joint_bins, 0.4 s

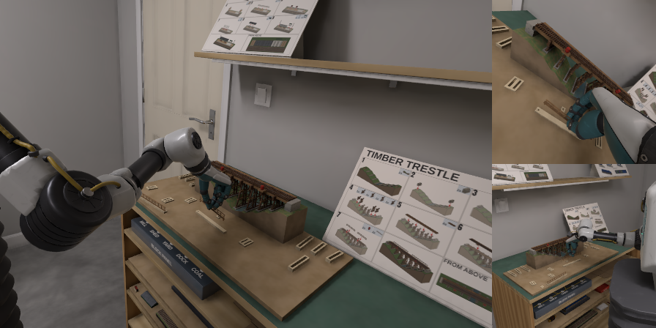R joints -1 46 101 20 -69 44, 439 -502 71, -1 -1 -100, 84 -54 0, 0, tips 15 40 124, 23 53 125, 6 52 125, -10 41 59, -22 41 53. Torso joints 410. Base. Camera -277 -765 462, 92 22 -32, 27 -96 9

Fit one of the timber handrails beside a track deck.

149 157 119 163 126 115 0 128 128 128 128 128 128 128 128 128 128 128 128 128 128 128 128 128 128 128
